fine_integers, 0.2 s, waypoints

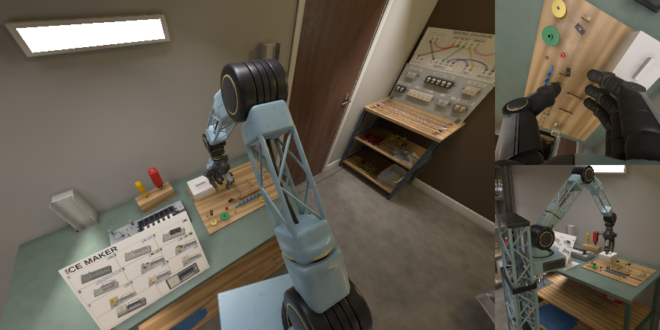R 708 155 157, -4 -3 -100, 76 64 -5, 44, tips 0 -43 176, 30 25 178, 0 24 178, -30 24 178. Base. Camera 20 183 928, 71 -17 -69, -24 -97 0
70791,15504,15659,-13155,-28286,672,4391,0,-4292,17625,3034,2523,17826,0,2429,17824,-3034,2429,17832,0,0,0

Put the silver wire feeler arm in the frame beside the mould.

70924,11394,15632,-15009,-27285,788,3042,0,-3097,17624,3034,2110,17824,0,2067,17822,-3034,2067,17830,14,0,-3
